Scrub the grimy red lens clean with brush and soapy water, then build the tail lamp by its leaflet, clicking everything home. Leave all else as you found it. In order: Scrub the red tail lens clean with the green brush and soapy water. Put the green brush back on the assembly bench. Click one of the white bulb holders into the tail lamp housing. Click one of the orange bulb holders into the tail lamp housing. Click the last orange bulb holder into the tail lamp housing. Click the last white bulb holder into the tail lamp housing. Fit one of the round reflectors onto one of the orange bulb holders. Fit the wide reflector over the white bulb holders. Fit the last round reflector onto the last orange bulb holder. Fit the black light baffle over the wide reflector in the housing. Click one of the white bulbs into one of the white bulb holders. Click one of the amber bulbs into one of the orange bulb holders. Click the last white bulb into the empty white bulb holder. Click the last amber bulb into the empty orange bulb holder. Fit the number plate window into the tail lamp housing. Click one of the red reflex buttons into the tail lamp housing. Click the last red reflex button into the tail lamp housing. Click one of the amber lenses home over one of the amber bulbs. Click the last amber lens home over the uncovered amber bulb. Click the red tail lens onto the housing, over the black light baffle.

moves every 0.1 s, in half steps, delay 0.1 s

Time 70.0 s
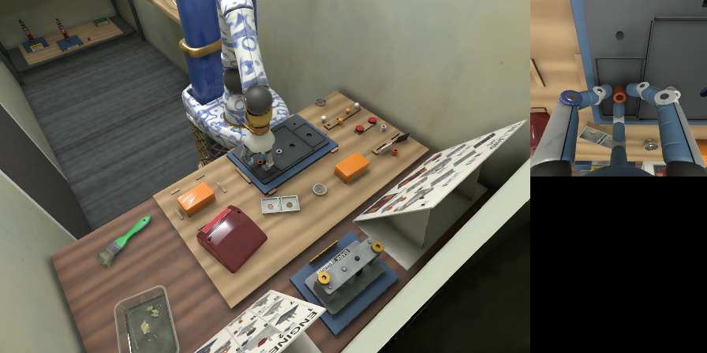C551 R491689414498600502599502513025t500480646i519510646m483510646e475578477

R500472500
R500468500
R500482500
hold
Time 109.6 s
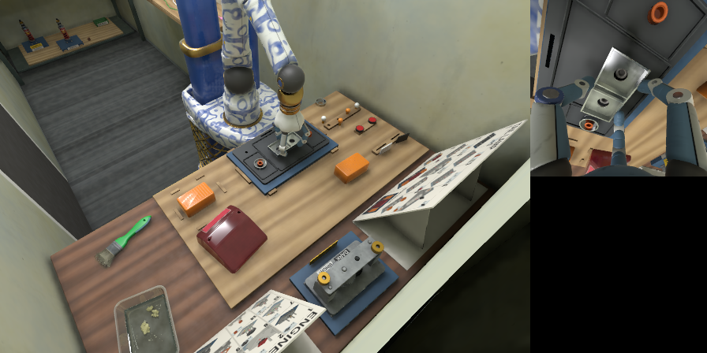C551 R515686429499600501562502421065t500454647i531520646m467520646e478577485

R501516498
R500516500
R500514500
R499508502
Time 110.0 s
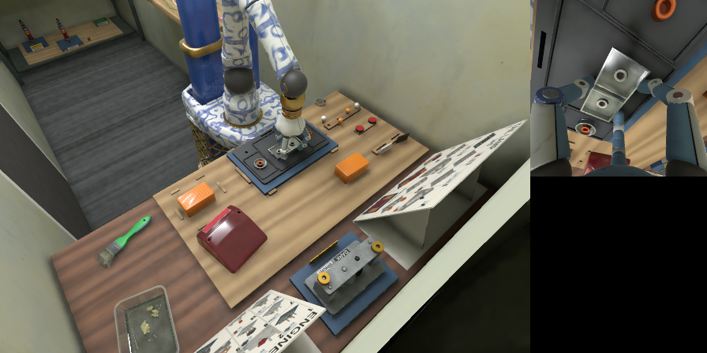C551 R515689429498600501562502422065t500454647i531520646m467519646e479578482

hold
hold
hold
Rt500507499i497495499m500496499
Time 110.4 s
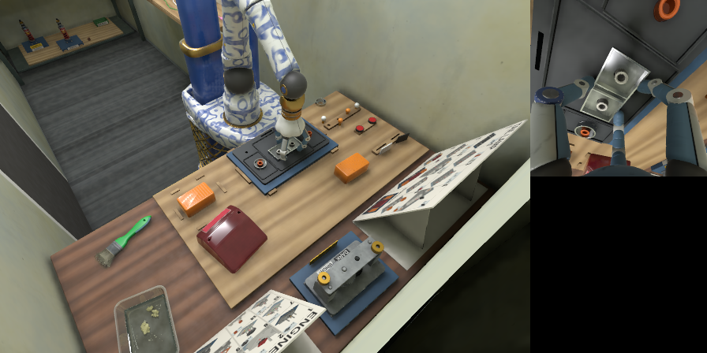C551 R515690429498600501562502422065t500454647i531520646m467519646e479578482

Rt500502500i499498500m500499500
Rt500499500i501500500m499500500
Rt500499500i502500500m499501500
Rt500499500i502501500m498501500
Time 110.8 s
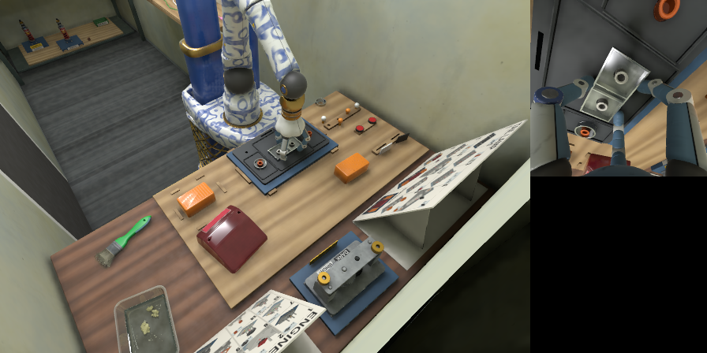C551 R515690429498600501562502422067t500452647i531520646m466520646e479578482

Rt500498500i503501500m497502500
Rt500495500i507503500m493504500
Ri512505500m492504500
Rt500498499i513505500
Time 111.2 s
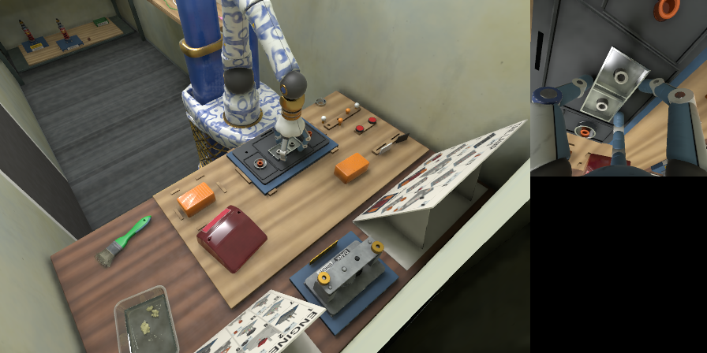C551 R515690429498600501562502422076t500449647i535522646m462522646e479578482

Rt500501499i511504500
R500498500t500503500i508503500
R500486500i504502500
R500472500i499499500
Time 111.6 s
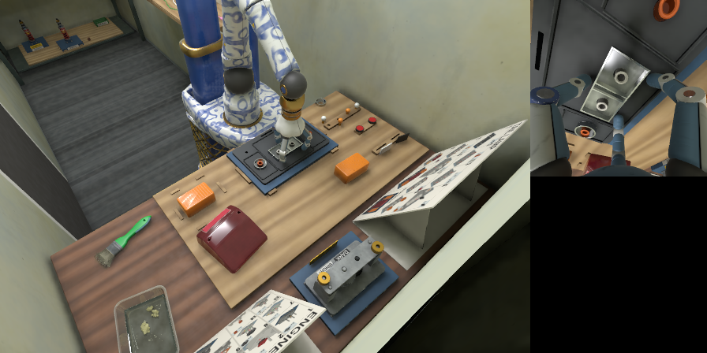C551 R515689429498600501562502422087t500450647i548527646m457524646e479578483

R500478500i495498500
hold
hold
hold
